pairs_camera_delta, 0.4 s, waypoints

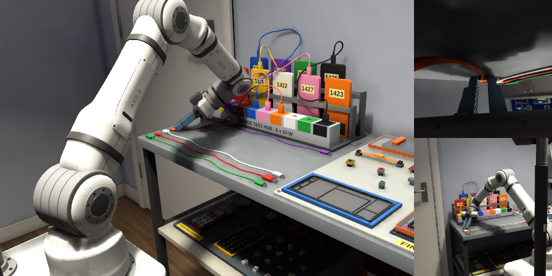R -85 -37 1186, -78 59 22, -2 33 -94, 12. Base. Camera 1152, -7 -94 -34

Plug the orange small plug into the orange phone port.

position x=+2 y=-8 z=-5 grip=-12
